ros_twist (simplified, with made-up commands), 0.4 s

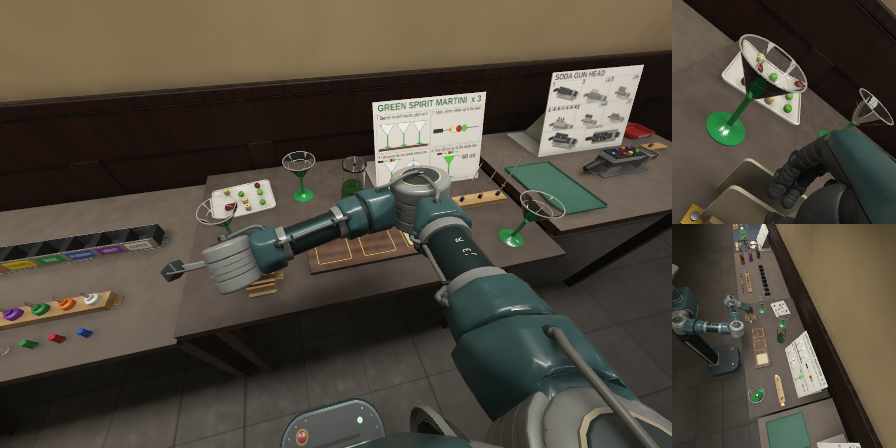R 476 107 926, 14 1 -99, 99 -1 14, 9, tips 15 35 125, 24 59 125, 6 59 126, -10 40 66, -22 39 59. Base. Head -13 49. Camera 130 -19 1415, 63 -14 -76, -22 -98 0

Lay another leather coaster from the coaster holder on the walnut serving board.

twist: {linear: {x: -0.001, y: 0.002, z: -0.016}, angular: {x: 0.00, y: 0.00, z: 0.00}}
gripper: {position: 0.000}
thumb: {thumb_x: 0.000, thumb_y: 0.005, thumb_z: 0.000}
index: {index_x: 0.000, index_y: -0.013, index_z: 0.000}
middle: {middle_x: 0.000, middle_y: -0.002, middle_z: 0.001}
ring: {ring_x: 0.000, ring_y: 0.000, ring_z: 0.000}
little: {little_x: 0.000, little_y: 0.000, little_z: 0.000}
cmd_vel: {linear: {x: 0.000, y: 0.000}, angular: {z: 0.000}}
head: {pan: 0.00, tilt: 0.00}
